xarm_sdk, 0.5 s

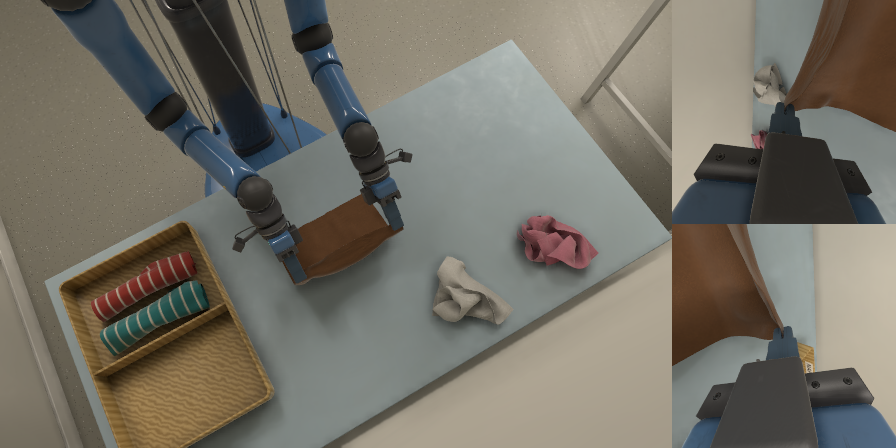R 638 -101 147, 75 0 -66, 66 0 75, 2. L 640 161 149, 75 0 -66, -66 1 -75, 2. Base. Camera 932 -107 1318, -29 12 -95, 49 87 -4
right.set_servo_cartesian([637.5, -100.5, 147.2, 131.2, 0.2, 90.0])
right.set_gripper_position(16)
left.set_servo_cartesian([640.1, 160.9, 149.1, -131.3, 0.4, -90.2])
left.set_gripper_position(16)
base.move(0.0, 0.0, 0.0)

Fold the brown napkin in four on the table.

right.set_servo_cartesian([653.6, -100.6, 136.1, 131.5, 0.2, 90.0])
right.set_gripper_position(3)
left.set_servo_cartesian([655.9, 160.2, 138.1, -131.9, 0.4, -90.2])
left.set_gripper_position(2)
